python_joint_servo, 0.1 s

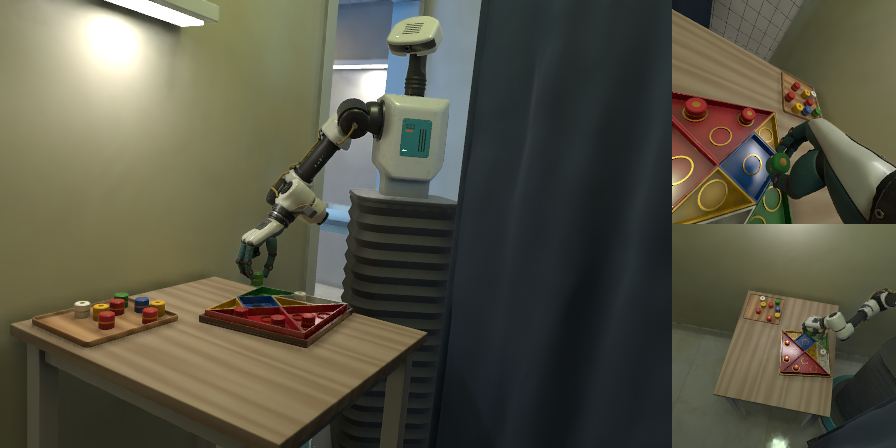R joints -24 35 124 -5 -86 78, 298 -421 897, 0 0 -100, 51 -86 0, 25, tips 15 27 124, 24 66 125, 6 67 125, -10 42 56, -22 42 51. Torso joints 426. Base. Camera 1532 -344 1206, -99 9 -14, 8 99 9
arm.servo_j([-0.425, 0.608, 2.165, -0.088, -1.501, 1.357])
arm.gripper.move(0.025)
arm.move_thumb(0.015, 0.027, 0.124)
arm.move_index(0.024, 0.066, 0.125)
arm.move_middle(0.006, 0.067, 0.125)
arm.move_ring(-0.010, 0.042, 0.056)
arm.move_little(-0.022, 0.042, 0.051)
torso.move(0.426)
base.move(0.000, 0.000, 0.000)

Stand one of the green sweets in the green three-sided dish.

arm.servo_j([-0.557, 0.484, 2.269, -0.223, -1.479, 1.325])
arm.gripper.move(0.010)
arm.move_thumb(0.016, 0.039, 0.121)
arm.move_index(0.023, 0.060, 0.124)
arm.move_middle(0.006, 0.062, 0.124)
arm.move_ring(-0.011, 0.043, 0.056)
arm.move_little(-0.021, 0.041, 0.052)
